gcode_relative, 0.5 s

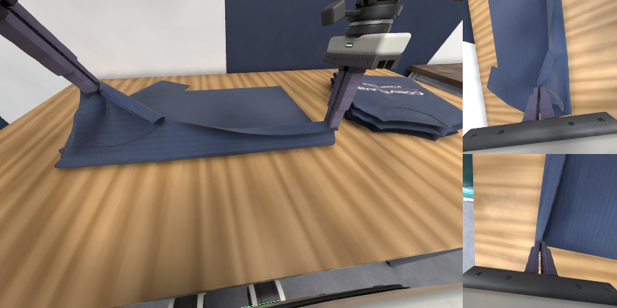R 435 -300 64, -17 0 -99, 99 -1 -17, 5. L 479 211 165, 37 -16 -91, -93 -1 -38, 5. Base. Head -8 45. Camera 151 -11 273, 70 -10 -71, -14 -99 0

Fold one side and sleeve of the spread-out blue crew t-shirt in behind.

T1 G91 G1 X22.5 Y-0.4 Z-7.1 A0.0 B4.8 C-0.1 S5.8
T2 G91 G1 X66.2 Y-1.4 Z-33.7 A0.0 B0.0 C0.0 S5.7
